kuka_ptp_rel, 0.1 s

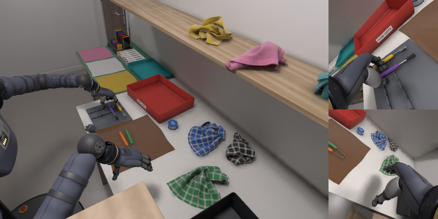R joints 71 69 -56 118 67 -80 41, 520 -301 952, 0 0 -100, 100 8 0, 96, tips 15 -12 123, 21 106 124, 4 106 125, -13 107 122, -28 104 102. L joints 48 51 -48 112 39 -84 53, 557 254 831, -1 1 -100, -99 -12 1, 26, tips 16 -26 124, 23 -67 125, 6 -67 126, -10 -41 66, -22 -39 60. Torso joints 587. Base. Camera 429 -760 1588, 33 71 -62, 91 -42 1

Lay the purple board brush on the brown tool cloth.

L: PTP_REL {A1 -0.17, A2 -0.05, A3 -0.08, A4 -0.05, A5 -0.20, A6 0.16, A7 0.07}
L: GRIP(26.2)
